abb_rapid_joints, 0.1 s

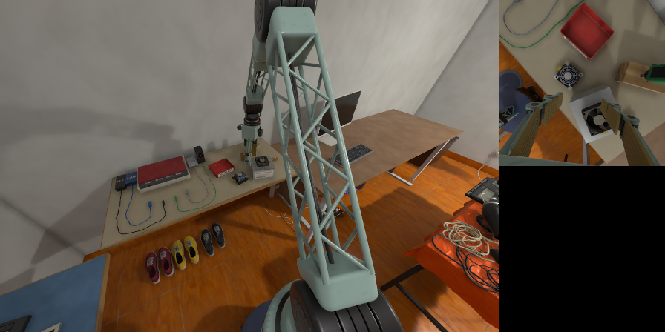R joints 17 43 97 1 40 -60, 810 -231 157, 0 1 -100, 68 -73 0, 100. Torso joints 156. Camera 55 171 796, 68 -35 -64, -46 -89 0
MoveAbsJ [16.7,43.2,96.8,0.7,40.0,-59.9], vmax, fine, tool0;
g_MoveTo 99.7;
Set_torso [155.8];

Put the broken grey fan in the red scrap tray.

MoveAbsJ [19.5,43.9,94.6,-0.1,41.7,-79.1], vmax, fine, tool0;
